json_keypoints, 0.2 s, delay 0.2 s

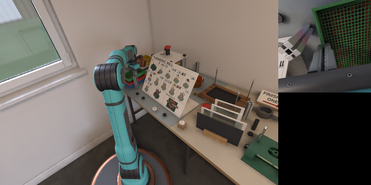R 435 518 93, 0 0 -100, -10 99 0, 3. Base. Camera -16 -495 754, 33 73 -60, 85 -51 -15
{"arm": {"points": [435.3, 518.0, 213.3, 435.9, 506.3, 93.3, 433.6, 529.4, 93.3]}, "base": [0.0, 0.0, 0.000]}

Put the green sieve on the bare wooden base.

{"arm": {"points": [438.5, 513.3, 304.4, 439.6, 501.7, 184.4, 436.2, 524.8, 184.4]}}
